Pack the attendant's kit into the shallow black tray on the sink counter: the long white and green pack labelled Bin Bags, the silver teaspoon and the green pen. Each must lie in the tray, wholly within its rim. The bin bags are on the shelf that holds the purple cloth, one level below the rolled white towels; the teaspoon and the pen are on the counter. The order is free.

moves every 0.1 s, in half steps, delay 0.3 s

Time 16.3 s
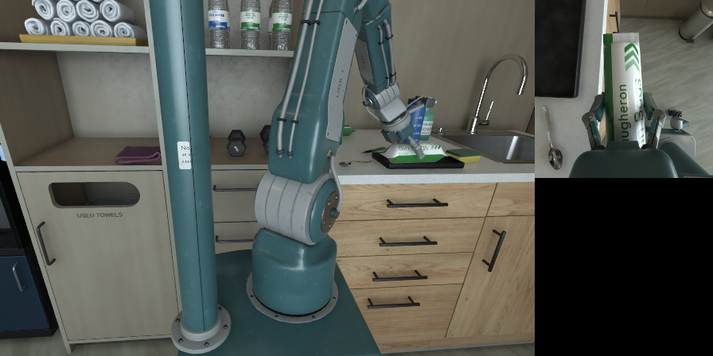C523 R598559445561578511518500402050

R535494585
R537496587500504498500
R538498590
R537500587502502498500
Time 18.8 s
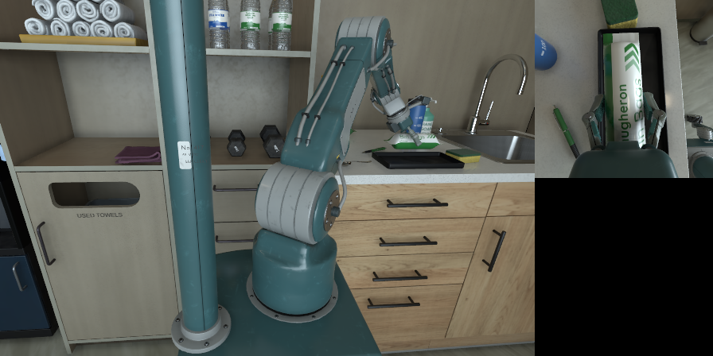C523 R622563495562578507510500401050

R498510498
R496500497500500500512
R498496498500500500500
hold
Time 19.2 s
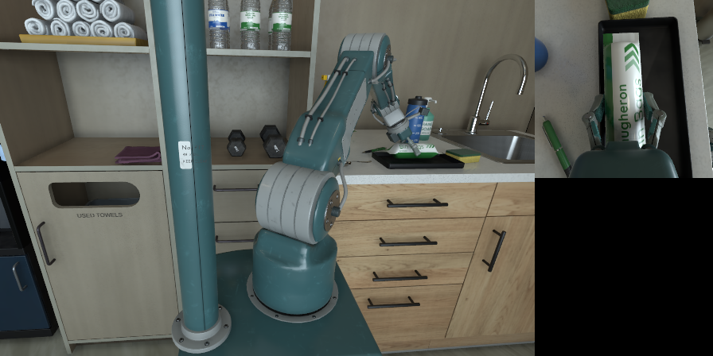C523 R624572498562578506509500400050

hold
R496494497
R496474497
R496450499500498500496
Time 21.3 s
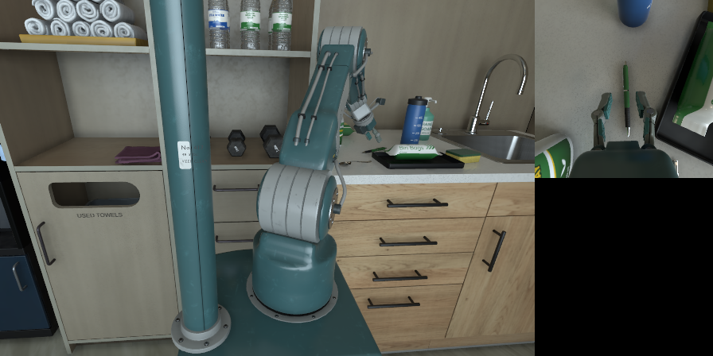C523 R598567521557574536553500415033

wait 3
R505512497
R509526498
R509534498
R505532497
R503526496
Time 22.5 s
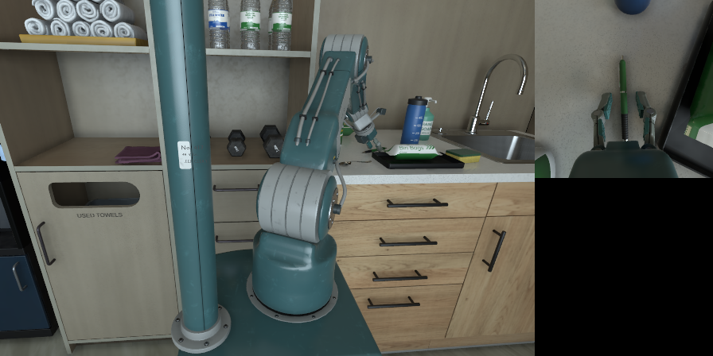C523 R600576521557574536553500415033

R498498498498500500467
hold
hold
hold
hold
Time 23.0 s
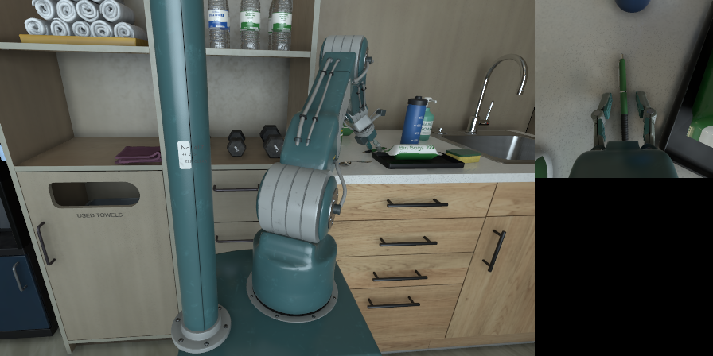C523 R600577521557574536553500415033

R500500498500500500500
R500496498
R500476498
R503450496
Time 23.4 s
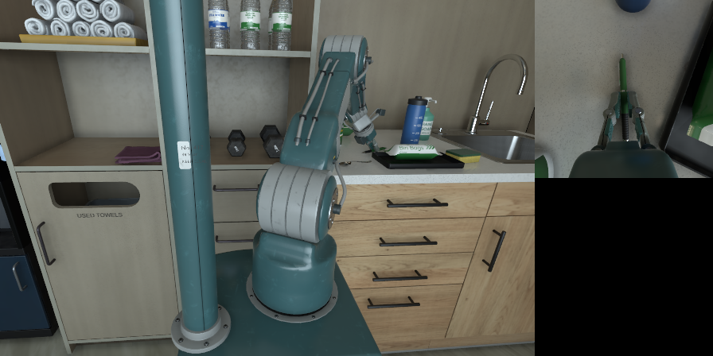C523 R600577521557574536553500415009

R516424483500506500500
R531416468500514500500
R554436446500524500500
R570464429500530500500
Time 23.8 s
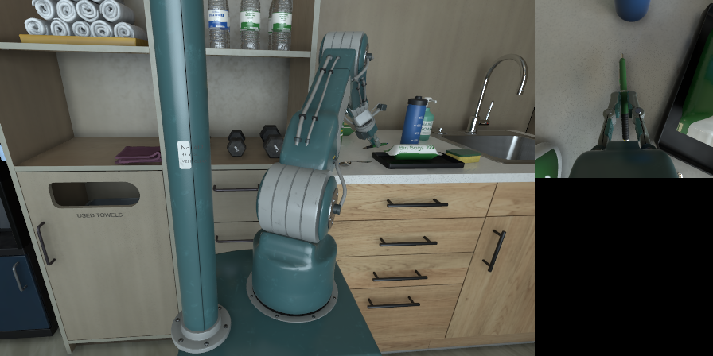C523 R600571521557574536553500415009

R578482422500534498500
R580484421500534498500
R580484421500534500500
R578488420500534500500
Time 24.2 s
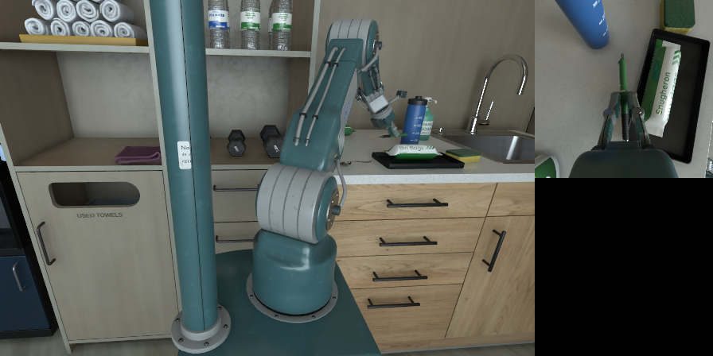C523 R613560508563574525537500407009

R569508427500532498500
R557528441500526498500
R534538464500516500500
R512538484
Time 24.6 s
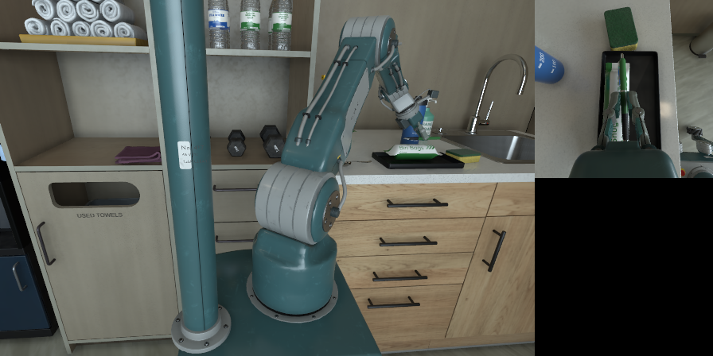C523 R630558492567574509512500401009

R499522496
hold
hold
hold
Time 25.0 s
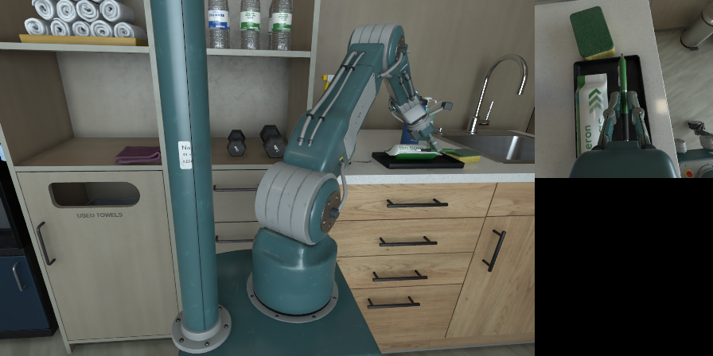C523 R637566485567574502502500400009

hold
hold
hold
R496496499
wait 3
R498510498
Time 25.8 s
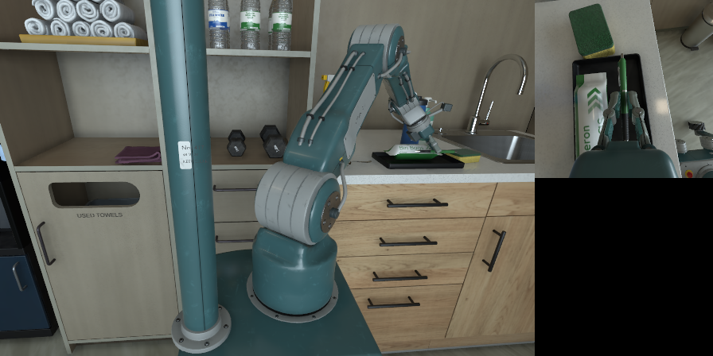C523 R636567486567574502503500400009

R498524498
R498532500498500498500
R498528500
R498522500
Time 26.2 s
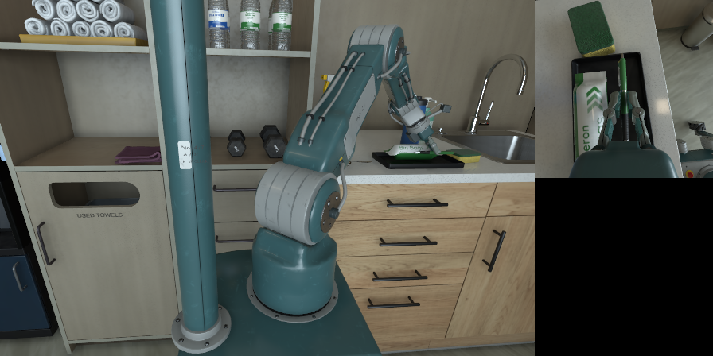C523 R636569486567574502503500400009

R498514498
R498506498
R498498498500500500510
R498496498500500500509
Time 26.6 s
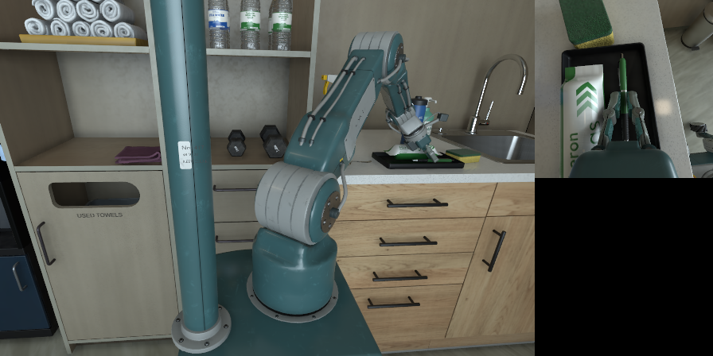C523 R636575486568573501503499400009

hold
hold
hold
hold
R498492498
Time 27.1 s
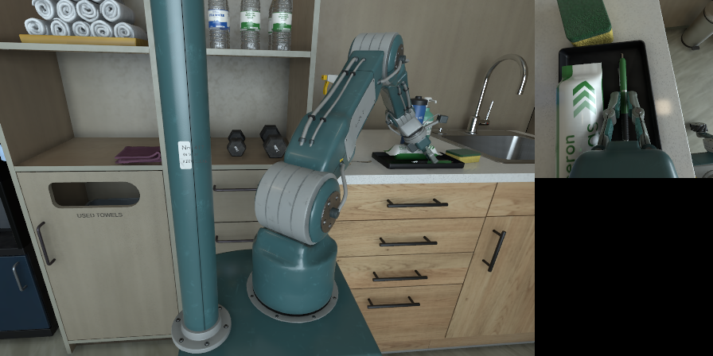C523 R636576486568573501503499400009

R496474497
R492452498
R470436498502496500500
R444432494500488502504
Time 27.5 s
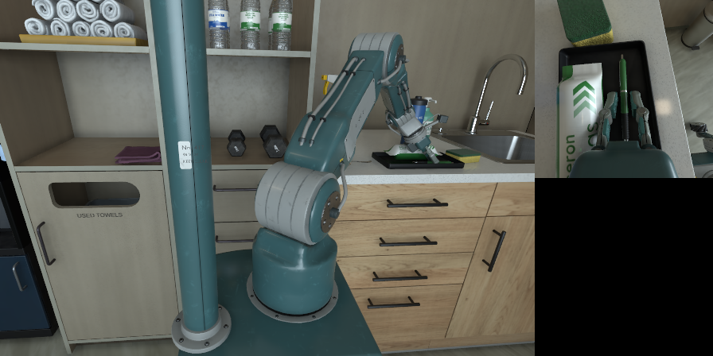C523 R636575486568573501503499400018

R418452491500484502500
R402478492500480502506
R394492490500478502500
R392496490500478502500
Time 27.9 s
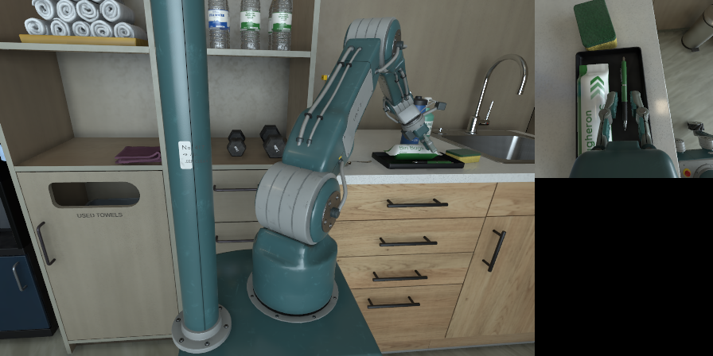C523 R630564485567574504507500400018

R394498490500480502500
R396498490500480502505
R394498490500478502500
R394498490500478502500
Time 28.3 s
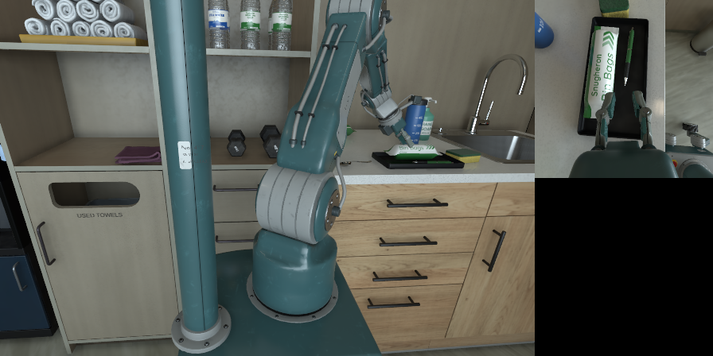C523 R608561484565574514522499402024

R400506491500480502500
R412514492499482504500
R442524494500488502500
R472528496500494502503
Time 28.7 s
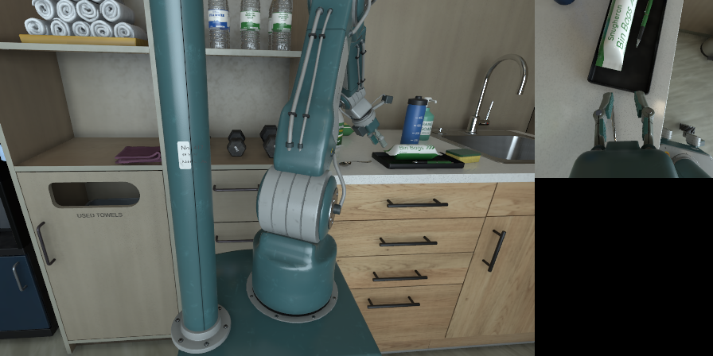C523 R585562482562575524537499407029

R492520498
R498504498
hold
hold
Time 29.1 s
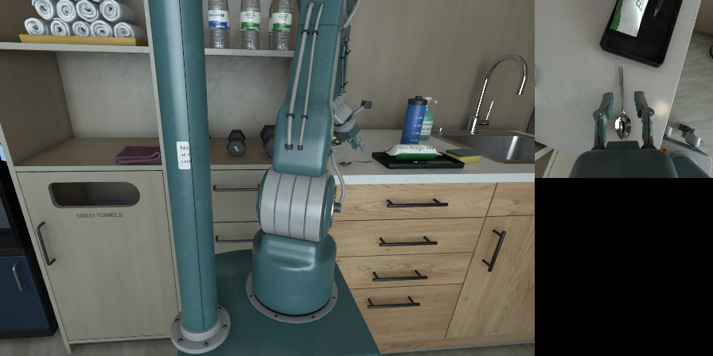C523 R572567481558576529546499411030

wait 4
R502498498
hold
hold
hold
R504510503
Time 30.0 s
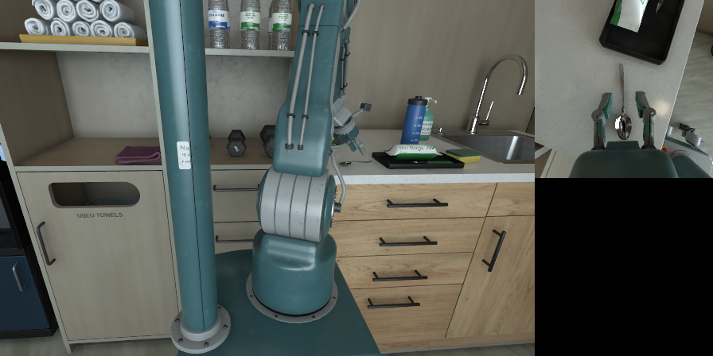C523 R572568481558576529546500411032

R507524508
R507532506500500498500
R504532501
R500526498
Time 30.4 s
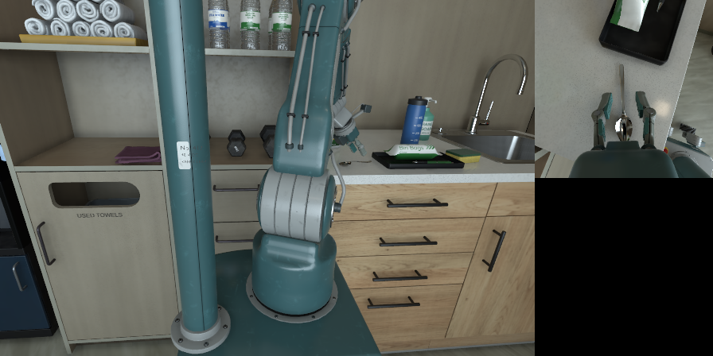C523 R573570482558576529546500411032

R500518498
hold
R500500498
hold
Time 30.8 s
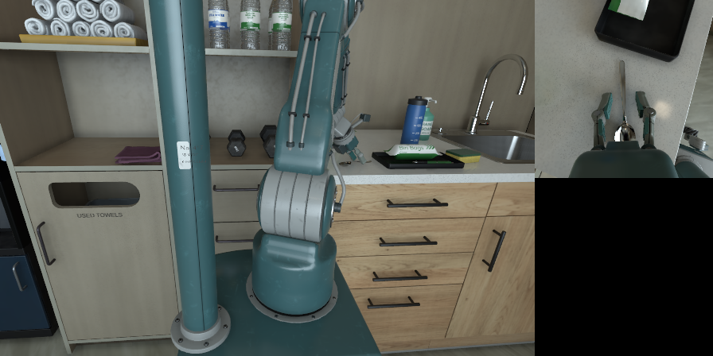C523 R573577483558576529546499411032

hold
R500496498502500500467
hold
hold
hold
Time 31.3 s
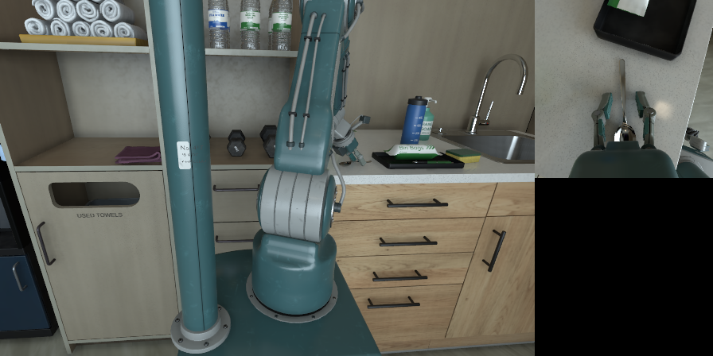C523 R573577483558576529546499411032

hold
hold
R500494498
R500474498
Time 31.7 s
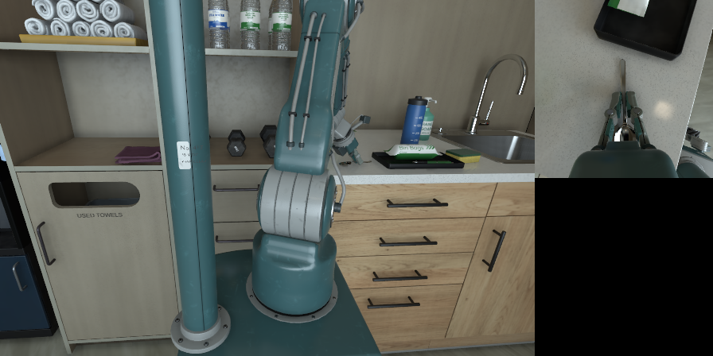C523 R573577483558576530546500411005

R504450499
R525430497500508500500
R550426496500516500500
R579446494500524500500
R599474494500532500500
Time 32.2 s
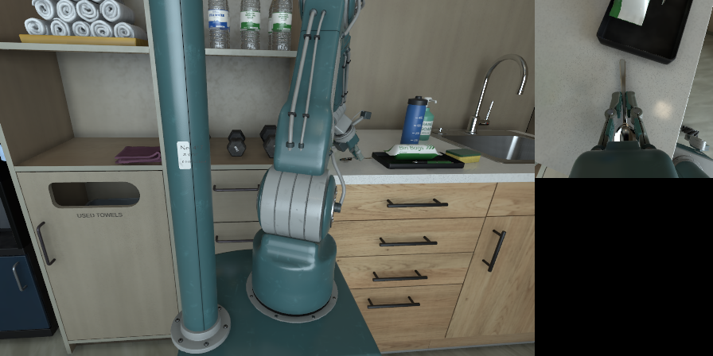C523 R574572483558575530546500411005

R608492494500534500500
R608496494500534500500
R604502493500534498500
R593510493500530498500
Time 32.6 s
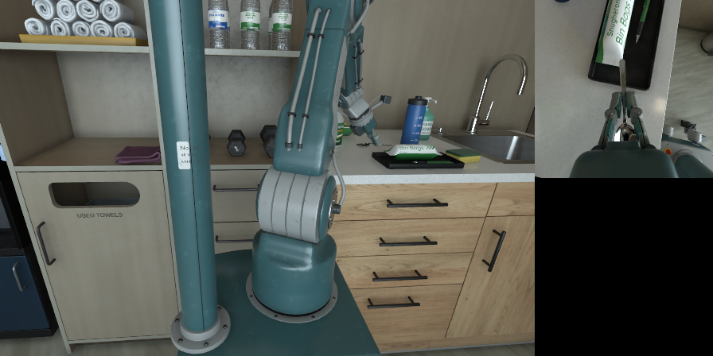C523 R589561482562576519530500404005

R562520495500520498500
R533524497500512498500
R511516498
hold
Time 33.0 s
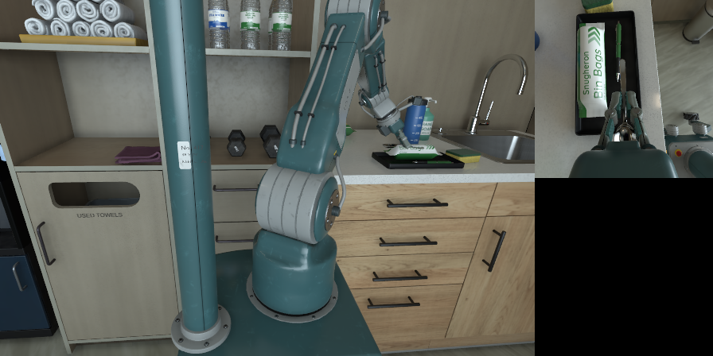C523 R611563481565576504506500400005

hold
R498496498
hold
hold
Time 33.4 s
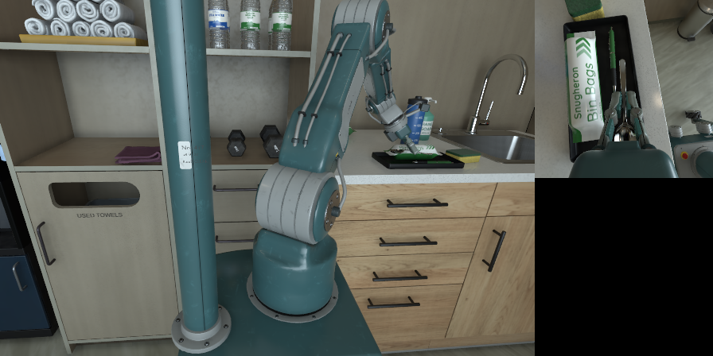C523 R616567481566575500500500400005

hold
R496496499
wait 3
R499510496500500502500
R499524496
R498530498
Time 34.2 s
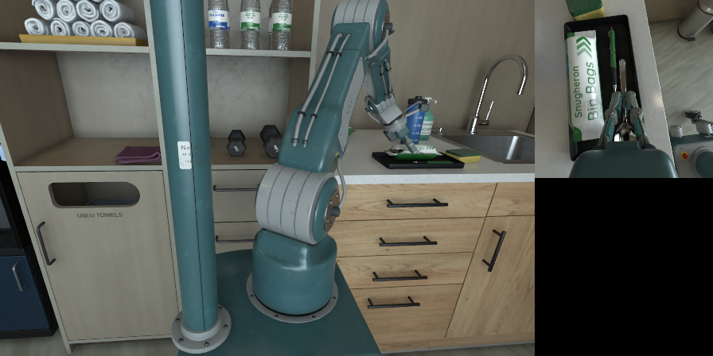C523 R616567481566575500501500400005

R498528498
R498522498
R498516498
hold
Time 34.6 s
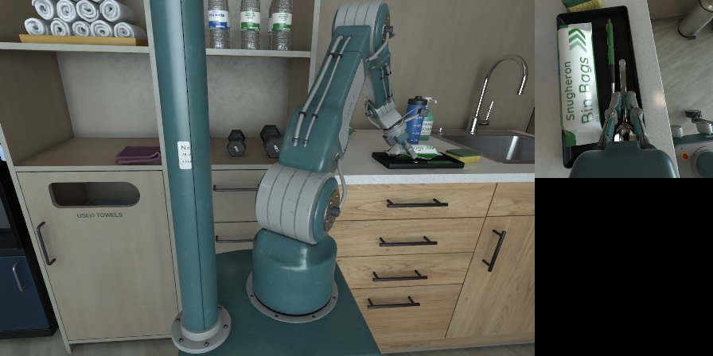C523 R616571481565576500500500400005

R498498498500500500510
R498496498500500500508
hold
hold
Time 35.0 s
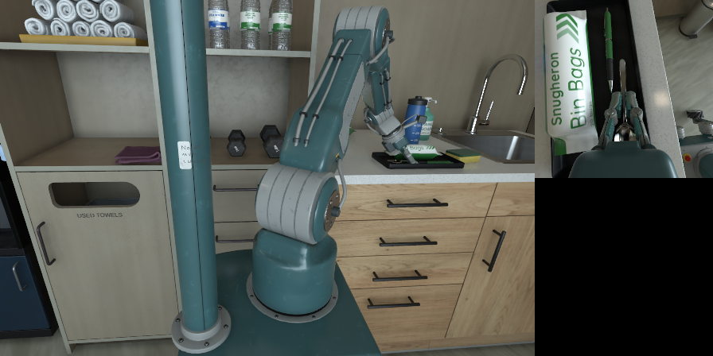C523 R616576481565576500500500400005

R500492500
R500476500
R498458498
R499434496
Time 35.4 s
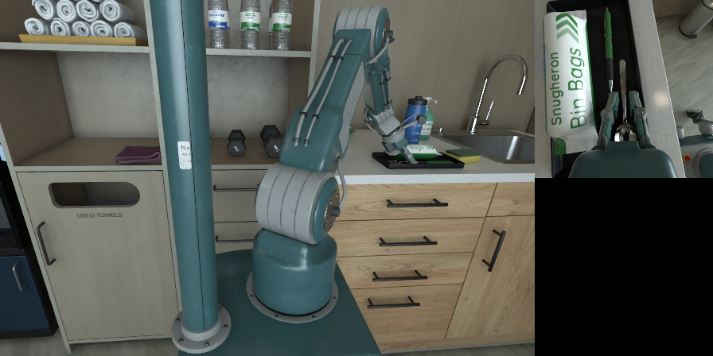C523 R616576481565576500500500400014

R497418495500500500519
R489412485
R479414475500500500540
R471424465502500500537
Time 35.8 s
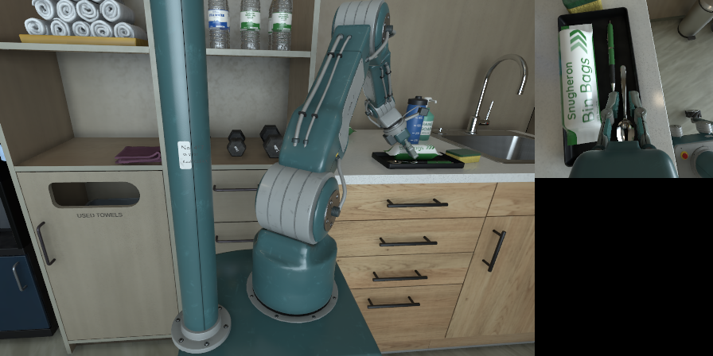C523 R616568481565576500501500400014

R467436460500500500532
R474452468
R482466478
R490484488
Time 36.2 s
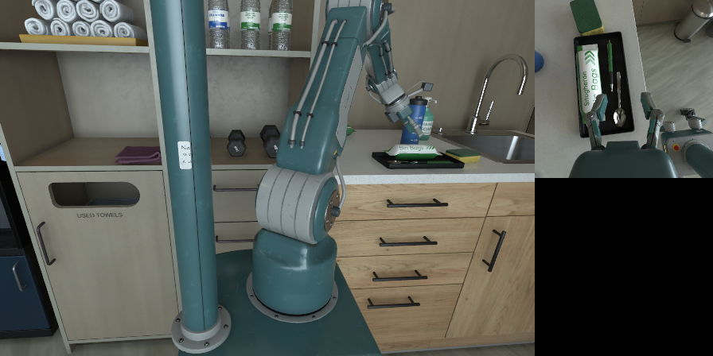C523 R612550476565576501501500400055

R497492493
hold
R500496498
hold
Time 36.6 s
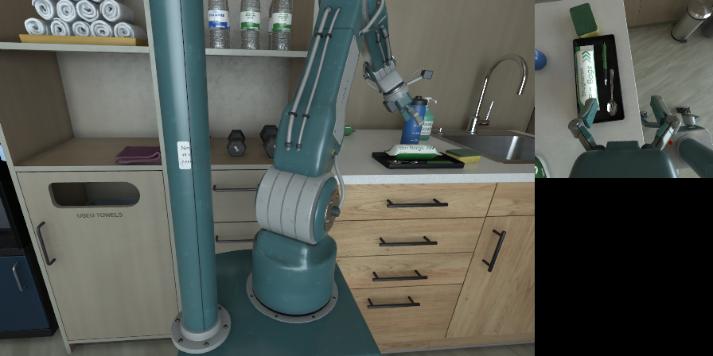C523 R608543471565576500501500400070

hold
hold
hold
hold
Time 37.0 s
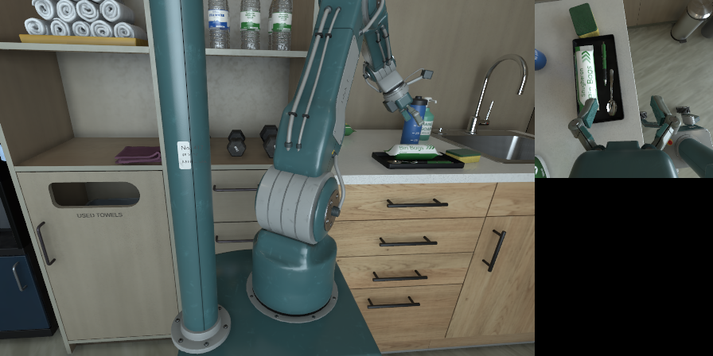C523 R608543471565576500501500400070

hold
hold
hold
hold
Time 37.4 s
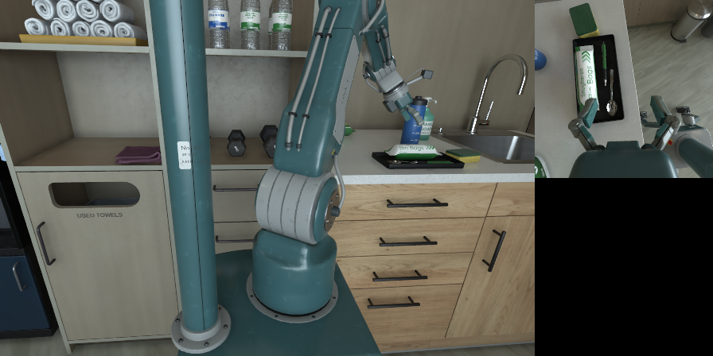C523 R608543471565576500501500400070

done
